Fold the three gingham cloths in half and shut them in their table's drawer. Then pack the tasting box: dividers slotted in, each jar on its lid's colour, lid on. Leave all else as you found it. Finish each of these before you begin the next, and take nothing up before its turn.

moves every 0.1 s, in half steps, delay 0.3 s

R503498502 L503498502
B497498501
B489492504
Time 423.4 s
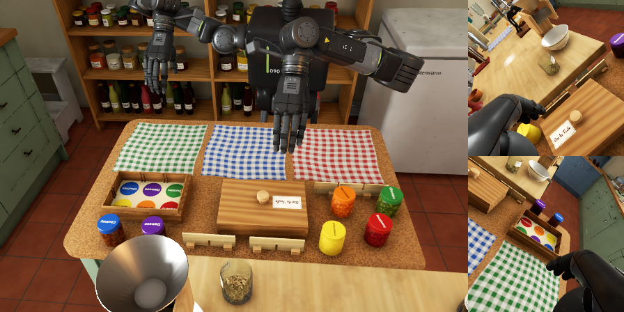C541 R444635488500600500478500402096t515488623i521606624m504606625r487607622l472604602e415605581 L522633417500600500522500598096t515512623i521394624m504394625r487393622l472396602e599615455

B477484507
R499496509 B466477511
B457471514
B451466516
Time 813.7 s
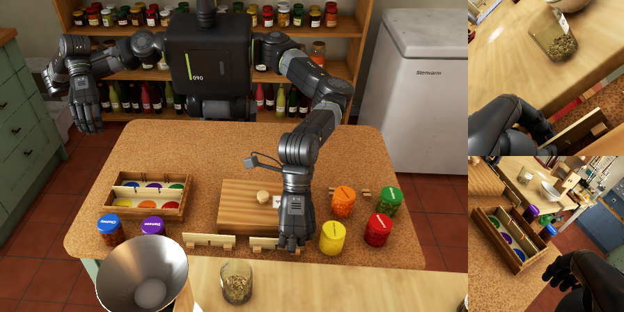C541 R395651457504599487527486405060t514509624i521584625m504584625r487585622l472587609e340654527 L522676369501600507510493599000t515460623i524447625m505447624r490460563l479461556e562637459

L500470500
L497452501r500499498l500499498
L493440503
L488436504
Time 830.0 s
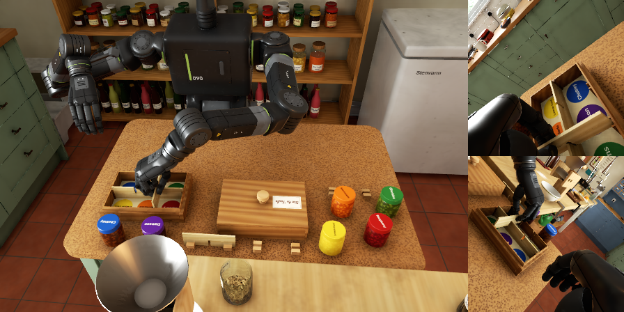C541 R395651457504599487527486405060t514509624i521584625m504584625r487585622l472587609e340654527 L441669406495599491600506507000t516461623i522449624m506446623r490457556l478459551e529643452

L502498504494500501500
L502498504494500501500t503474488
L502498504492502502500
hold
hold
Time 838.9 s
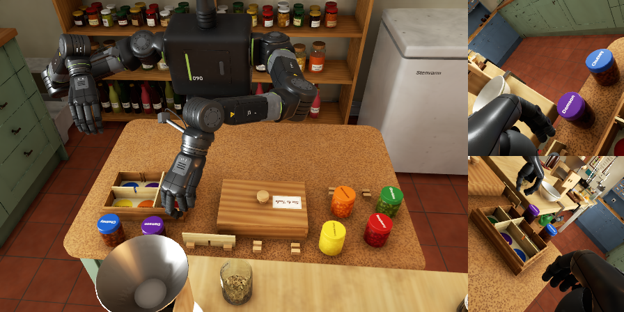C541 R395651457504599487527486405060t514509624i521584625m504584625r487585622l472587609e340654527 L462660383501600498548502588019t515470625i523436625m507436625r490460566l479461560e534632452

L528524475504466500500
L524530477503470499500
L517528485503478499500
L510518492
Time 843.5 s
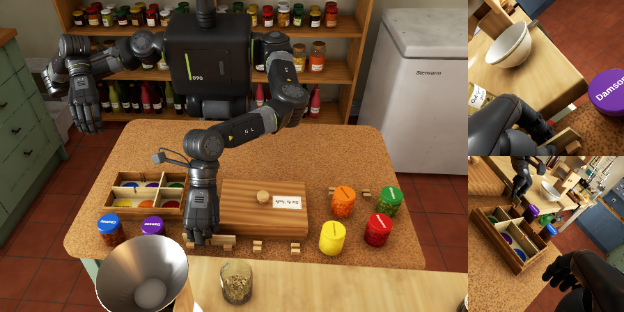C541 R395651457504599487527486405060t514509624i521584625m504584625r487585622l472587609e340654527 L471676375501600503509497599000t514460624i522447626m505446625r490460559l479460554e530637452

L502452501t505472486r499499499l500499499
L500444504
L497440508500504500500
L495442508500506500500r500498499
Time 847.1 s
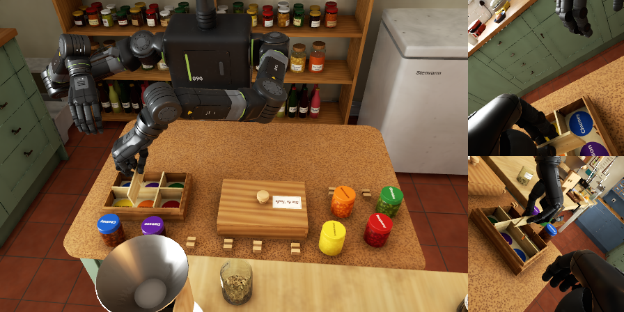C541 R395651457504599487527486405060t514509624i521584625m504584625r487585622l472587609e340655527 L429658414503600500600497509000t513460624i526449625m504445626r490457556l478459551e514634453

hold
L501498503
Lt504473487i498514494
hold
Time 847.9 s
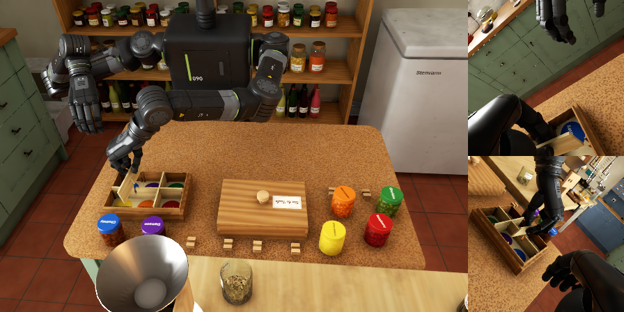C541 R395651457504599487527486405060t514509624i521584625m504584625r487585622l472587609e340655527 L425661418503600500600497501000t510459623i522448625m505445626r490457556l478459551e512633453

L505502503498494511500
L505500503498492511500
L504502505498492511500
L506502506497494512500
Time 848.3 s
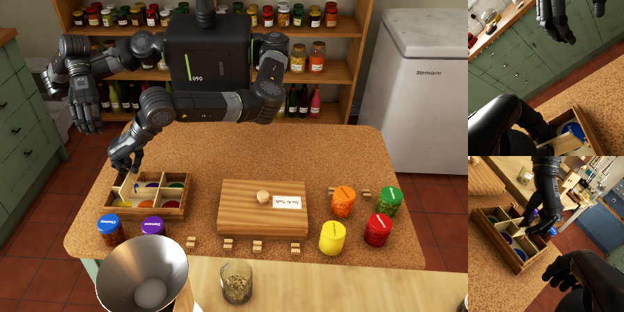C541 R395651457504599487527486405060t514509624i521584625m504584625r487585622l472587609e340655527 L426661418500600499600500503000t511459623i522448625m505445626r490457556l478459551e514634453

L506502506497494512500t507472487m500516490
L507502504498494511500
L505500503498494511500
L503502502497494508500
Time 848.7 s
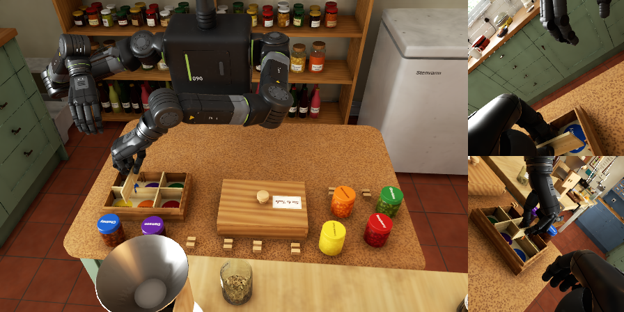C541 R395651457504599487527486405060t514509624i521584625m504584625r487585622l472587609e340655527 L426662419493600498599507507000t511459623i522448625m505445626r490457556l478459551e519638452

L503502502499496506500
hold
hold
Lt508472487m497516491
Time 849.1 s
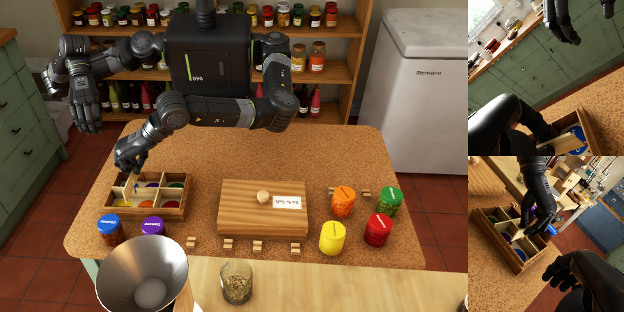C541 R395651457504599487527486405060t514509624i521584625m504584625r487585622l472587609e340655527 L426663419487599496599513511000t511460624i522448625m508446625r490457556l478459551e524641452

hold
hold
L502496501501498498500
L500496500504494498500
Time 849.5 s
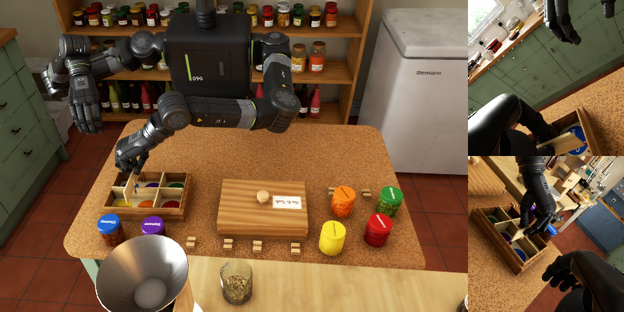C541 R395651457504599487527486405060t514509624i521584625m504584625r487585622l472587609e340655527 L426663419486599496598514511000t512460624i522448625m507446625r490457556l478459551e524641452

L500500500
L500504500
L502506501t509472486
L503506502
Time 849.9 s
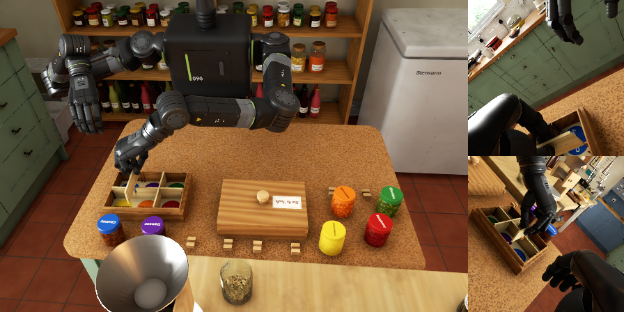C541 R395651457504599487527486405060t514509624i521584625m504584625r487585622l472587609e340655527 L426663419487599497598513514000t512460624i522448625m506446625r490457556l478459551e524641452

L503506502
L503506502
L502506501
L502506501
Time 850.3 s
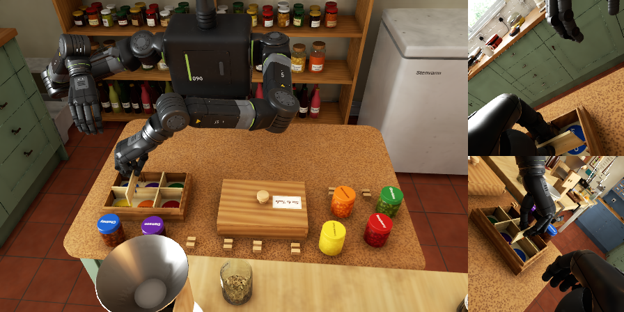C541 R395651457504599487527486405060t514509624i521584625m504584625r487585622l472587609e340655527 L426664419488599497598513514000t512459624i522448625m506446625r490457556l478459551e523642452

hold
hold
Lt510472486m499517490
L501498503502502501500
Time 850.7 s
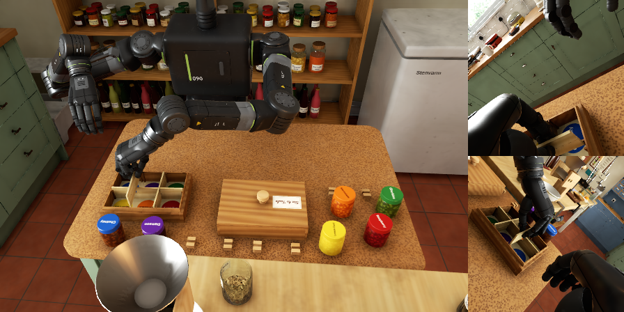C541 R395651457504599487527486405060t514509624i521584625m504584625r487585622l472587609e340655527 L426666419488599497598513514000t512459623i522448625m506446625r490457556l478459551e524643452

L502494504502504501500
L503494502502508501500
L503494502502508501500
L502498501502506501500
L501502503
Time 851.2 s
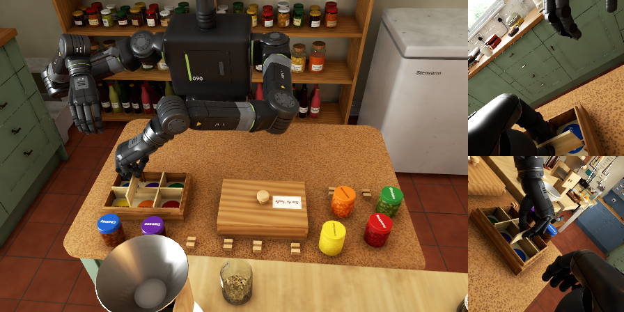C541 R395651457504599487527486405060t514509624i521584625m504584625r487585622l472587609e340655527 L426665419487599498598513513000t512460623i522448625m505446625r490457556l478459551e523643452

L501506503
L502506504
hold
hold
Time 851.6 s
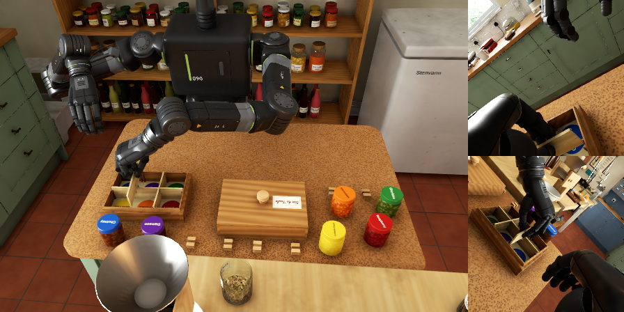C541 R395651457504599487527486405060t514509624i521584625m504584625r487585622l472587609e340655527 L426665419487599500599513509000t512460624i522448625m505446625r490457556l478459551e523643452

L502500501
hold
Lt511472487i498515493m500516491
L502498501
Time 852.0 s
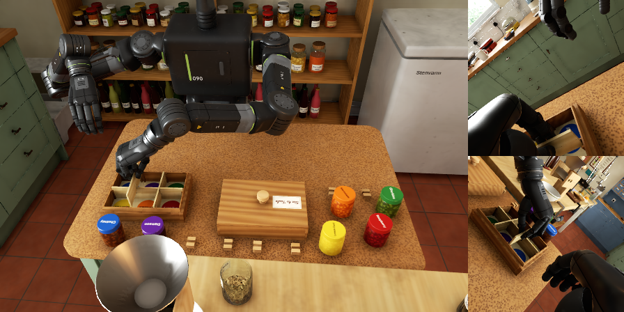C541 R395651457504599487527486405060t514509624i521584625m504584625r487585622l472587609e340655527 L426666419487599499599513509000t512460624i522448625m505446625r490457556l478459551e523644452

L502494501
L502490501499502502500i495513494m498517490
L503488502500506504500
L503492502500508507500
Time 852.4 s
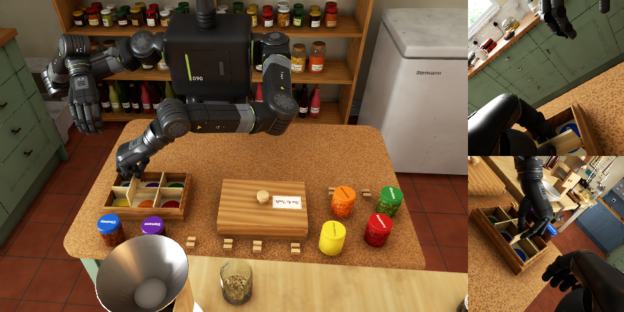C541 R395651457504599487527486405060t514509624i521584625m504584625r487585622l472587609e340655527 L426667419487599499599513509000t514460624i524448625m506446625r490457556l478459551e523644452

L504496500499508509500
L503496502499508509500
L503498502
hold
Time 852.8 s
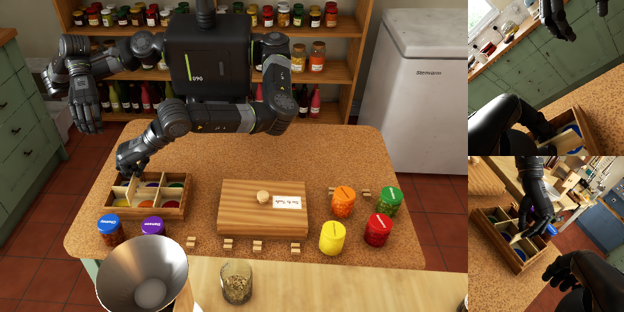C541 R395651457504599487527486405060t514509624i521584625m504584625r487585622l472587609e340655527 L426665419485599499599515506000t515460624i525448626m508446625r490457556l478459551e523644452

Li495515493
hold
hold
L502498501501502498500
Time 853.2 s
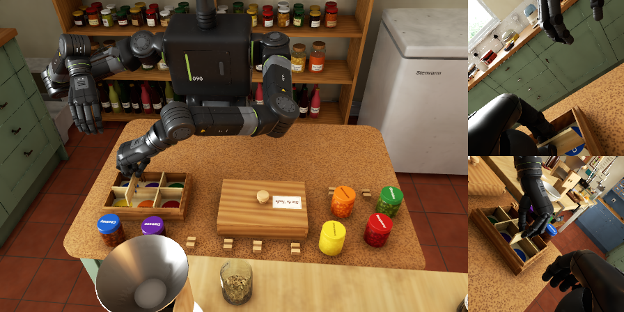C541 R395651457504599487527486405060t514509624i521584625m504584625r487585622l472587609e340655527 L426665419481598500598519503000t515460624i525448626m508446625r490457556l478459551e524646452

L500500500
L500502500502502497500
L501504498
L502506501
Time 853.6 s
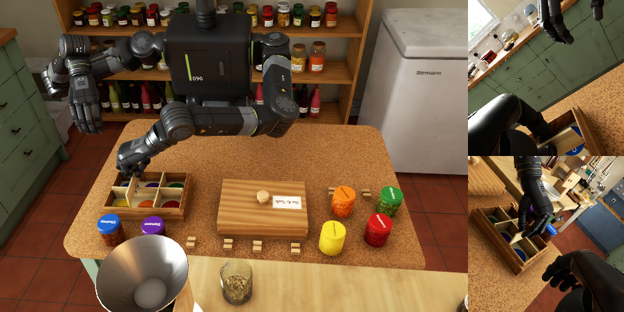C541 R395651457504599487527486405060t514509624i521584625m504584625r487585622l472587609e340655527 L426666419482598500598518502000t515460624i522447626m508446625r490457556l478459551e523646452

L502508501501500498500
L502506501
hold
hold
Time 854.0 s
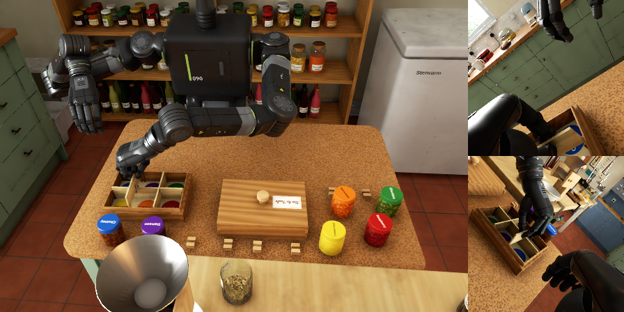C541 R395651457504599487527486405060t514509624i521584625m504584625r487585622l472587609e340655527 L426666418483599501599517501000t515460624i522447626m508446625r490457556l478459551e522645452

L503498502
L503498502499500502500
L503500502497500501500t509472486m497518489
L503502499
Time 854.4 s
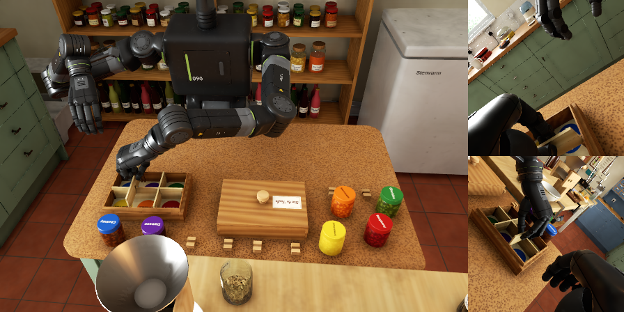C541 R395651457504599487527486405060t514509624i521584625m504584625r487585622l472587609e340655527 L426667418484599502599516501000t515460624i522447626m508446625r490457556l478459551e522646453

L502504501497500501500
L502504501
hold
L502502501
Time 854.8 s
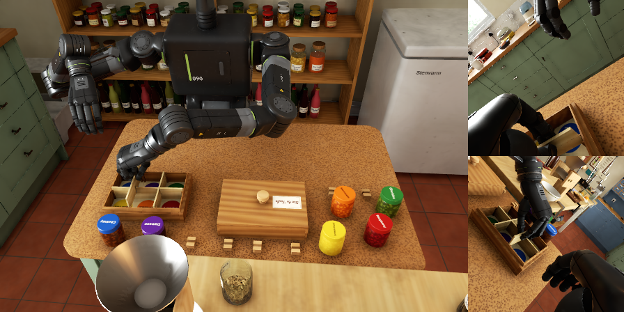C541 R395651457504599487527486405060t514509624i521584625m504584625r487585622l472587609e340655527 L426668418484599501599516501000t515460624i522447626m507446625r490457556l478459551e522646453

L502504501
L502506501
L502506501
L502506501
